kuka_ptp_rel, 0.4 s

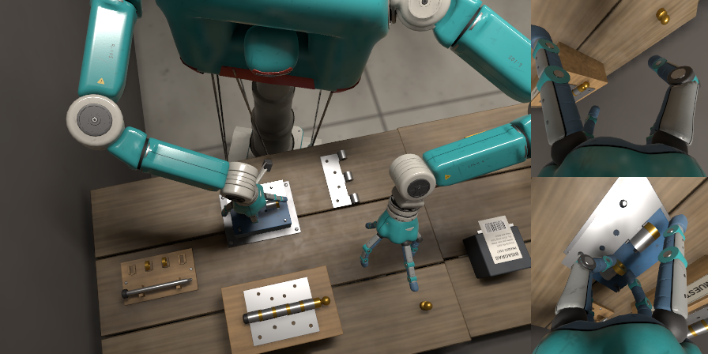R joints 77 18 -94 89 79 -63 66, 371 8 952, -4 10 -99, 93 37 0, 18, tips 0 -15 123, 81 0 120, 0 16 123, -76 0 122. L joints 50 74 -69 127 35 -68 12, 459 328 1055, 59 7 -81, -37 91 -19, 99, tips 0 56 123, 94 0 110, 0 -56 123, -94 0 110. Torso joints 621. Base. Camera 619 85 1943, -32 -6 -95, -17 99 0

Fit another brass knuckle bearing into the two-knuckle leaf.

R: PTP_REL {A1 -0.95, A2 -0.29, A3 -0.58, A4 -0.82, A5 -0.74, A6 0.69, A7 -0.37}
R: GRIP(3.2)
L: GRIP(98.1)
